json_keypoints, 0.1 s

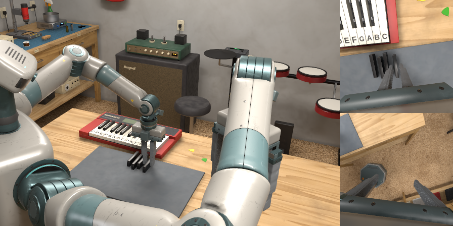R 387 -480 1272, 0 0 -100, 0 -100 0, 128. L 625 181 899, 0 0 -100, 48 -88 0, 22. Base. Camera -162 -900 1776, 57 69 -44, 78 -63 2
{"right": {"points": [387.4, -480.4, 1392.1, 387.2, -406.2, 1272.3, 387.2, -554.2, 1272.0]}, "left": {"points": [625.6, 181.0, 1018.8, 635.6, 162.8, 898.7, 615.4, 199.5, 898.8]}, "base": [0.0, 0.0, 0.000]}

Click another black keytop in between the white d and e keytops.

{"right": {"points": [387.3, -480.4, 1392.1, 387.2, -406.3, 1272.2, 387.2, -554.3, 1272.0]}, "left": {"points": [625.6, 180.9, 1018.8, 630.4, 172.2, 898.8, 620.7, 189.7, 898.9]}}
